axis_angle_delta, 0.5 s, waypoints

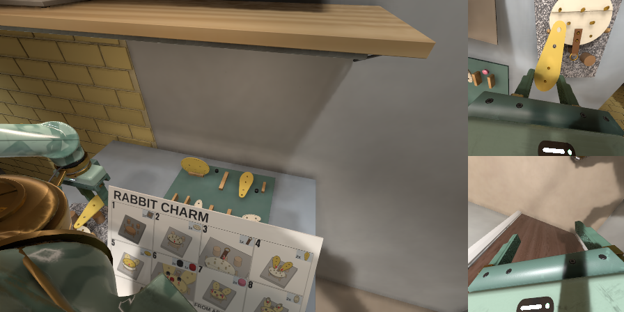R 169 -628 54, 0 0 -100, 50 86 0, 110. L 162 589 112, 2 0 -100, -43 90 -1, 45. Base. Head 40 41. Camera 115 54 604, 58 48 -66, 64 -77 0

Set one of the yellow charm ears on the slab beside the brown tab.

right position: 0.0 0.0 0.0; rotation: -0.65 0.75 0.10 0.1
left position: -2.2 1.1 -3.0; rotation: 0.40 0.89 0.20 0.3; gripper: 4.4
base: 0.0 0.0 0.0
head: -0.2 0.0
